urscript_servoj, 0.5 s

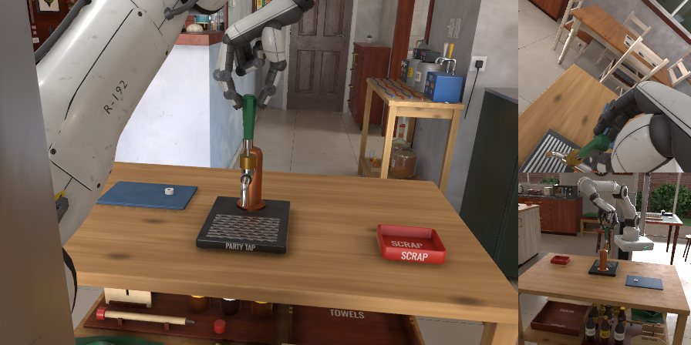R joints 48 38 49 -14 133 -157, 538 -363 290, 1 0 -100, 42 91 0, 24, tips 23 45 175, 34 90 178, 9 90 176, -14 61 79, -31 59 72. Torso joints 454. Camera -264 -118 443, 89 -30 -34, -31 -95 3
servoj([0.8420, 0.6690, 0.8632, -0.2440, 2.3244, -2.7430])
rq_move(211)
set_thumb([0.023, 0.045, 0.175])
set_index([0.034, 0.090, 0.178])
set_middle([0.009, 0.090, 0.176])
set_ring([-0.014, 0.061, 0.079])
set_little([-0.031, 0.059, 0.072])
set_torso([0.454])

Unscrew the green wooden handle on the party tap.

servoj([0.8400, 0.6730, 0.8587, -0.2499, 2.3289, -2.7354])
rq_move(204)
set_thumb([0.022, 0.043, 0.175])
set_index([0.035, 0.091, 0.177])
set_middle([0.009, 0.091, 0.176])
set_little([-0.030, 0.059, 0.072])
